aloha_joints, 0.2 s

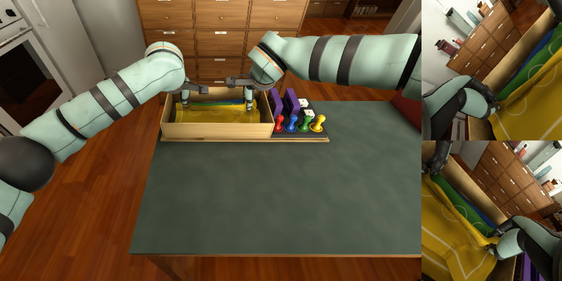R joints 121 47 -101 75 -115 67 -137, 709 -105 47, -10 0 -99, 99 -2 -10, 0, tips 10 38 102, 17 44 104, 3 48 105. L joints 92 36 -50 74 69 -92 78, 734 77 43, 6 0 -100, -100 2 -6, 0, tips 13 -36 103, 18 -45 105, 4 -44 104. Torso joints 93. Base. Head 0 28. Camera 268 0 401, 66 0 -75, 0 -100 0
[1.605, 0.621, -0.876, 1.283, 1.203, -1.608, 1.365, 0.00, 0.013, -0.036, 0.103, 0.018, -0.045, 0.105, 0.004, -0.044, 0.104, 2.108, 0.813, -1.759, 1.309, -2.006, 1.171, -2.391, 0.00, 0.010, 0.038, 0.102, 0.017, 0.044, 0.104, 0.003, 0.048, 0.105, 0.093, 0.000, 0.000, 0.000, 0.002, 0.488]

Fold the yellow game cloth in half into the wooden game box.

[1.607, 0.618, -0.875, 1.275, 1.202, -1.605, 1.360, 0.00, 0.017, -0.061, 0.088, 0.016, -0.026, 0.095, 0.004, -0.036, 0.099, 2.106, 0.806, -1.757, 1.291, -1.999, 1.171, -2.404, 0.00, 0.016, 0.061, 0.089, 0.016, 0.029, 0.096, 0.004, 0.039, 0.100, 0.093, 0.000, 0.000, 0.000, 0.002, 0.488]
